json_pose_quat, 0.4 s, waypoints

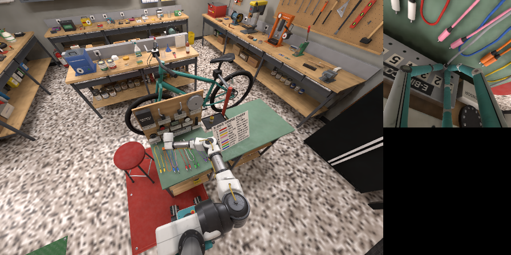R 732 12 44, 49 6 -87, -13 99 0, 4, tips 0 -18 197, 5 1 200, -1 1 199. Base. Camera 10 -28 1167, 57 -17 -80, -30 -95 -1
{"arm": {"position": [0.732, 0.012, 0.044], "rotation": [0.254, -0.065, 0.965, 0.016], "gripper": 0.004, "thumb": [0.000, -0.018, 0.197], "index": [0.005, 0.001, 0.200], "middle": [-0.001, 0.001, 0.199]}, "base": [0.000, 0.000, 0.000]}

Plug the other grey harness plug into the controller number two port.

{"arm": {"position": [0.734, 0.013, 0.045], "rotation": [0.254, -0.071, 0.965, 0.018], "gripper": 0.007, "thumb": [0.000, -0.026, 0.197], "index": [0.001, 0.000, 0.198], "middle": [-0.001, 0.001, 0.198]}}
